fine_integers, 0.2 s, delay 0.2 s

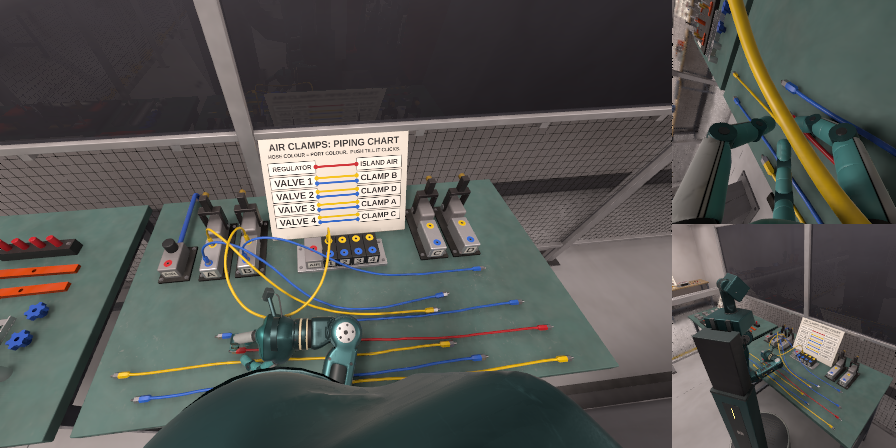R 345 38 41, 42 67 -62, -33 -52 -79, 25, tips 0 -21 152, 18 10 152, -18 11 153. Base. Head -34 51. Camera 93 -43 689, 52 -35 -78, -56 -83 0
34514,3820,4072,-21641,6239,-2993,2504,0,-2081,15243,1782,1029,15211,-1825,1054,15260,0,0,0,-5930,8889

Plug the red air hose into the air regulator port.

35881,4265,2207,-21726,5855,-2805,2511,0,-2040,15175,1799,1050,15221,-1823,1037,15264,9,1,-3,-5924,8890
